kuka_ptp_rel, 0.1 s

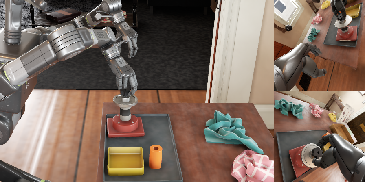R joints 136 11 -113 100 -88 91 -58, 500 -47 194, 1 1 -100, 75 -66 0, 48, tips 15 15 124, 24 78 125, 7 78 125, -10 40 66, -21 39 59. L joints 91 59 -50 110 91 -86 10, 479 234 240, 0 0 -100, -77 64 0, 56, tips 15 -11 124, 24 -82 126, 7 -82 125, -10 -40 66, -21 -39 59. Torso joints 190. Base. Camera 591 -1507 945, -3 89 -46, 100 4 2

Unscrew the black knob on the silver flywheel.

R: PTP_REL {A1 -1.48, A2 -2.70, A3 -0.75, A4 -6.19, A5 5.08, A6 4.66, A7 7.31}
R: GRIP(47.8)
L: GRIP(56.1)
